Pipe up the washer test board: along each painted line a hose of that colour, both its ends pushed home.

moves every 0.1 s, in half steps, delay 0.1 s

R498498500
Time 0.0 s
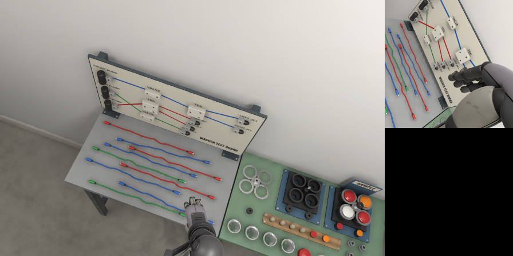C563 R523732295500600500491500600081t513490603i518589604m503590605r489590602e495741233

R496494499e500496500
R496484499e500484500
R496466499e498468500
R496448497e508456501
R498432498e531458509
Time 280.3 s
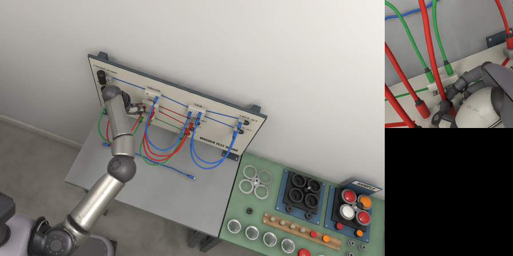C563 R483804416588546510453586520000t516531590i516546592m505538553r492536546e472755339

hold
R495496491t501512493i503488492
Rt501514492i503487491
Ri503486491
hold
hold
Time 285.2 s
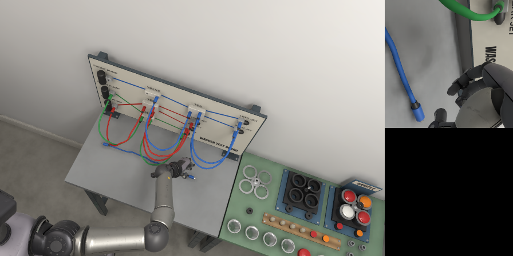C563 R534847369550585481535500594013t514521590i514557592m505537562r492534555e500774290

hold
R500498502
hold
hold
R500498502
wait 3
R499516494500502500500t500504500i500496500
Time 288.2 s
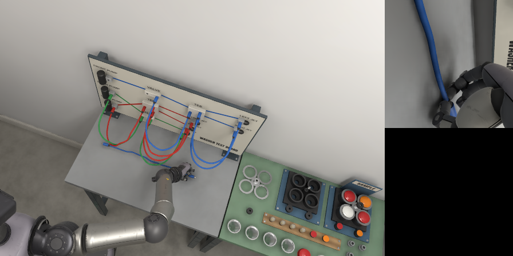C563 R536859367550584480538499593000t515531589i516547591m505537559r492534552e499774296

Rm500500497r500500498
Rr500500498
hold
Rm500500498r500500498
R498500498t501510494i502489494r500501498
R498488498498502498500t501512493i502488493m500501498
R499472496496504497500t502512493
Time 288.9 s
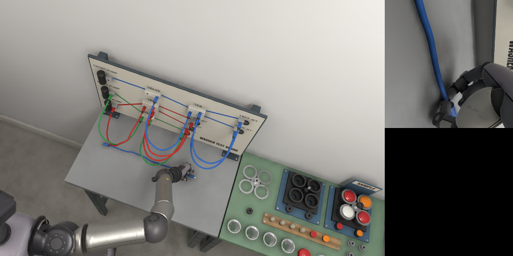C563 R536859367550584480538499593000t515531589i516547591m505537554r492535548e499774296

R490440484495506495500t501511494i502489494m500501499r500501499
R476412468491506493500t501507497i501493497
R460386446485504492500t500505498i500494498
R443372431479500493500t501506497i501493497
R434362426474492496500t501508496i501491496
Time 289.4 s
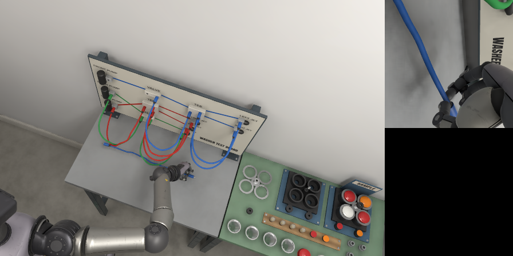C563 R533845362553581474541503591000t514531590i515547591m505538553r492536547e499778281

R430356427470484498500t501510495i502490494e480554414
R434346440468474499500t501512494i502489493e483538439
R438340456466464499500t502513493i503488492
R444332480466454499500t502514492i503487491
R447332502464444499500
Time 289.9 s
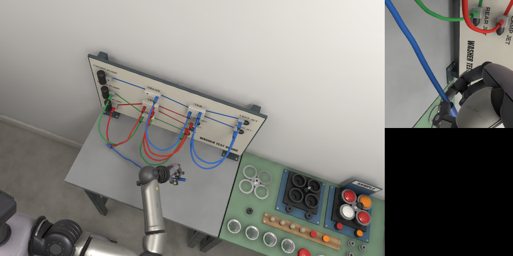C563 R520817350558575467528520594000t515531590i516546592m505538553r492536547e497785269

R452332525462438496500
R451336547462432496500
R448346567462432494500
R441358586461432492500
R432376603459436488500
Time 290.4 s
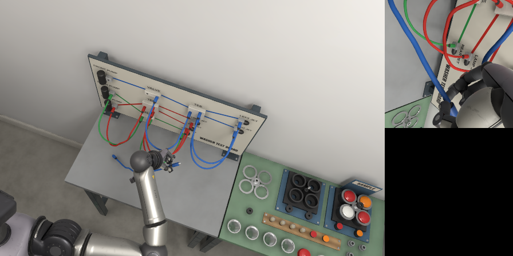C563 R512786357571566477489542590000t515531590i516546591m505538553r492536547e500771283

R422394618460442486500
R412418629460448482500
R403438635460454480500
R398458641460456480500e418412646
R394474642462456480500e406432646
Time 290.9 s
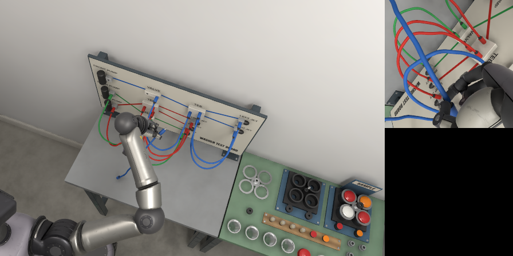C563 R498767380584554489466567566000t515532590i516546591m505538553r492536547e490747308

R389490639464452483500e399456639
R382506630464448487500e394474628
R369526608466450495500e401492611
R358542586471458506500e405504595
R352554569476468511500e409514584
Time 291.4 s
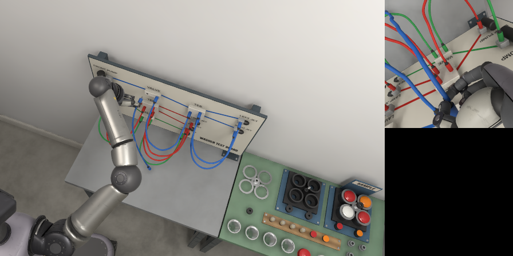C563 R476767406589545505456583535000t515532590i516546591m505538553r492536547e471742333

R355554562482476513500t501510495i502490494e408520577
R372546560488482512500t501506498i501493497
R392532559493486509500
R424518549499488504500t501506497
R452506539t501507497
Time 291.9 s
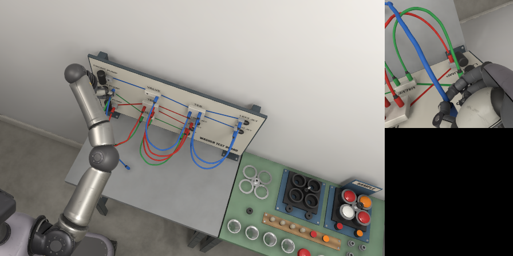C563 R451776419584552512446582519000t514531590i515547592m505538553r492536547e453745346

R474500523
hold
R495498503502498500500
hold
R498498498
